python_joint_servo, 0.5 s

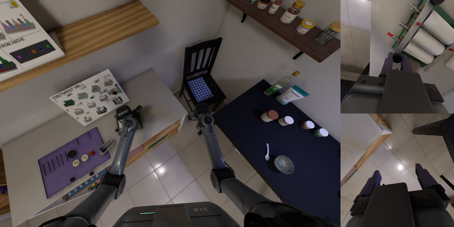R joints 6 -1 -5 86 0 -92 5, 469 -208 97, 0 0 -100, 0 -100 0, 94. L joints 8 4 -14 90 41 -99 98, 461 233 131, 0 0 -100, 82 58 -1, 25. Torso joints 614. Base. Camera 216 -3 921, 36 -2 -93, -6 -100 0
right.servo_j([0.109, -0.010, -0.088, 1.502, -0.004, -1.611, 0.093])
right.gripper.move(0.094)
left.servo_j([0.136, 0.070, -0.236, 1.574, 0.713, -1.732, 1.703])
left.gripper.move(0.025)
torso.move(0.614)
base.move(0.000, 0.000, 0.000)

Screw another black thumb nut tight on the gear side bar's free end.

left.servo_j([0.134, 0.053, -0.221, 1.549, 0.709, -1.702, 1.690])
left.gripper.move(0.000)
